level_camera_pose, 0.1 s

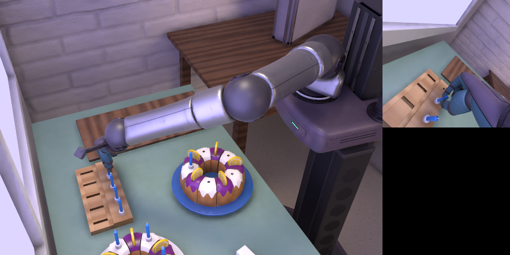R -255 874 841, 0 100 0, -54 0 84, 0, tips 15 36 125, 16 55 126, 6 44 73, -10 41 64, -21 39 58. Base. Camera 945, 0 65 76, 100 0 0
R436719460500600500446500584000t500500500i500500500m500500500r500500500l500500500 B500500500

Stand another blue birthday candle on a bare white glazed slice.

R436718460t500504500i500497499l500501499
